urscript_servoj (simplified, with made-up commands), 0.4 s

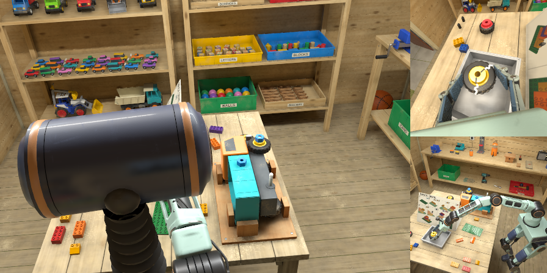R joints 15 72 25 49 -39 22 -165, 891 -57 63, 68 0 -74, 0 -100 1, 85. Torso joints 374. Base. Camera -400 191 1015, 73 -37 -57, -49 -87 -5
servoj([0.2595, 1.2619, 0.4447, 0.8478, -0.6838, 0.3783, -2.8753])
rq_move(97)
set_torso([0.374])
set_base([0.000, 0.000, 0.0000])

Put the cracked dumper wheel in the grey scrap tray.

servoj([0.2607, 1.3500, 0.4553, 0.7967, -0.6944, 0.3419, -2.9038])
rq_move(69)
